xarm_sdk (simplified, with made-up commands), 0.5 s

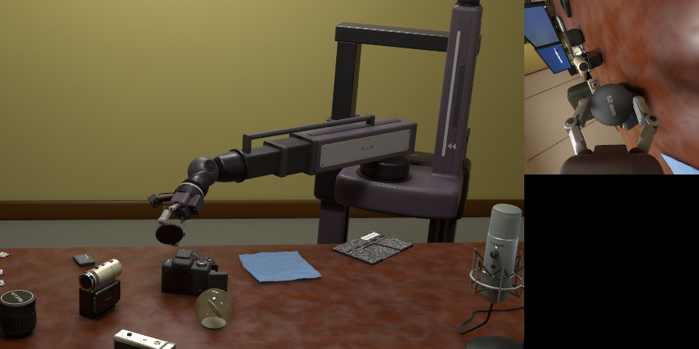R 766 -369 86, 87 -7 -48, -46 23 -86, 59. Camera 2344 286 767, -92 -26 -30, -29 96 6
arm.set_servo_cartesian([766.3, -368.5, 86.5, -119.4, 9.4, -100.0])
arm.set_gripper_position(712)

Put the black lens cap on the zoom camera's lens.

arm.set_servo_cartesian([756.6, -333.1, 83.4, -147.6, 53.6, -131.3])
arm.set_gripper_position(647)
